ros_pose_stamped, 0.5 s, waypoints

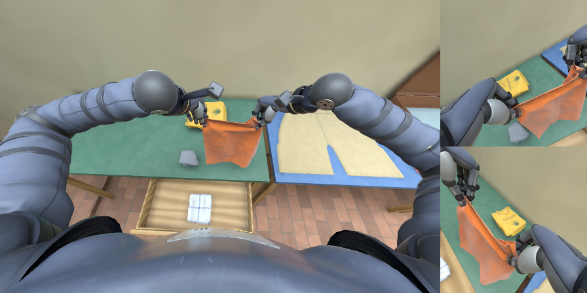R 451 -104 1143, -12 24 -96, 89 45 0, 0, tips 16 41 124, 21 55 126, 4 55 125, -13 49 122, -27 51 109. L 435 72 1167, 0 -21 -98, -100 0 0, 0, tips 15 -39 126, 22 -51 126, 4 -51 126, -13 -47 122, -27 -49 109. Base. Head 3 58. Camera 119 4 1526, 53 3 -85, 5 -100 0
right_pose: {position: {x: 0.4507, y: -0.1036, z: 1.1433}, orientation: {x: -0.518, y: -0.845, z: -0.072, w: 0.115}}
right_gripper: {position: 0.0000}
right_thumb: {thumb_x: 0.0158, thumb_y: 0.0407, thumb_z: 0.1239}
right_index: {index_x: 0.0208, index_y: 0.0553, index_z: 0.1258}
right_middle: {middle_x: 0.0036, middle_y: 0.0552, middle_z: 0.1250}
right_ring: {ring_x: -0.0129, ring_y: 0.0495, ring_z: 0.1220}
right_little: {little_x: -0.0275, little_y: 0.0513, little_z: 0.1091}
left_pose: {position: {x: 0.4355, y: 0.0717, z: 1.1667}, orientation: {x: 0.701, y: -0.705, z: 0.076, w: 0.075}}
left_gripper: {position: 0.0000}
left_thumb: {thumb_x: 0.0151, thumb_y: -0.0389, thumb_z: 0.1258}
left_index: {index_x: 0.0218, index_y: -0.0507, index_z: 0.1257}
left_middle: {middle_x: 0.0041, middle_y: -0.0513, middle_z: 0.1262}
left_ring: {ring_x: -0.0127, ring_y: -0.0473, ring_z: 0.1215}
left_little: {little_x: -0.0273, little_y: -0.0494, little_z: 0.1088}
base: {forward: 0.0000, left: 0.0000, turn_left: 0.000}
head: {pan: 0.052, tilt: 1.014}

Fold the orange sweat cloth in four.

right_pose: {position: {x: 0.4477, y: -0.0847, z: 1.1242}, orientation: {x: -0.594, y: -0.778, z: -0.131, w: 0.158}}
right_gripper: {position: 0.0004}
right_thumb: {thumb_x: 0.0157, thumb_y: 0.0456, thumb_z: 0.1223}
right_index: {index_x: 0.0206, index_y: 0.0515, index_z: 0.1246}
right_middle: {middle_x: 0.0045, middle_y: 0.0526, middle_z: 0.1242}
right_ring: {ring_x: -0.0129, ring_y: 0.0494, ring_z: 0.1220}
right_little: {little_x: -0.0274, little_y: 0.0513, little_z: 0.1091}
left_pose: {position: {x: 0.4403, y: 0.0536, z: 1.2207}, orientation: {x: 0.688, y: -0.723, z: 0.051, w: 0.049}}
left_thumb: {thumb_x: 0.0161, thumb_y: -0.0585, thumb_z: 0.1189}
left_index: {index_x: 0.0202, index_y: -0.0406, index_z: 0.1223}
left_middle: {middle_x: 0.0038, middle_y: -0.0461, middle_z: 0.1237}
left_ring: {ring_x: -0.0126, ring_y: -0.0476, ring_z: 0.1215}
left_little: {little_x: -0.0272, little_y: -0.0493, little_z: 0.1087}
head: {pan: 0.049, tilt: 1.014}
